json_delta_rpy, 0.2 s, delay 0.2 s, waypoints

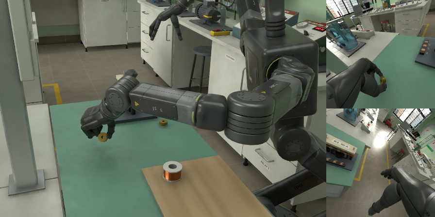R 415 -286 219, 0 0 -100, 100 0 0, 96, tips 15 -12 123, 21 106 124, 4 106 125, -13 107 122, -28 104 102. L 603 252 57, -9 -35 -93, -96 26 0, 12, tips 15 -28 124, 15 -65 125, 6 -45 63, -10 -42 56, -22 -42 51. Base. Camera 436 1139 556, -1 -91 -42, -100 0 2

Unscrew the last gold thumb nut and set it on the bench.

{"right": {"position": {"x": -0.2, "y": -0.8, "z": -0.1}, "rotation": {"roll": 0.0, "pitch": -0.1, "yaw": 0.0}}, "left": {"position": {"x": -2.1, "y": 2.1, "z": 0.0}, "rotation": {"roll": 9.1, "pitch": -2.0, "yaw": -0.2}, "grip": 0.00, "thumb": {"thumb_x": 1.7, "thumb_y": -12.8, "thumb_z": -3.8}, "index": {"index_x": 1.5, "index_y": 12.4, "index_z": -3.9}, "middle": {"middle_x": 0.0, "middle_y": 0.0, "middle_z": -0.1}, "ring": {"ring_x": -0.2, "ring_y": -0.2, "ring_z": -0.1}, "little": {"little_x": 0.4, "little_y": 0.0, "little_z": -0.2}}, "base": {"forward": 0.1, "left": -0.1, "turn_left": 0.0}}
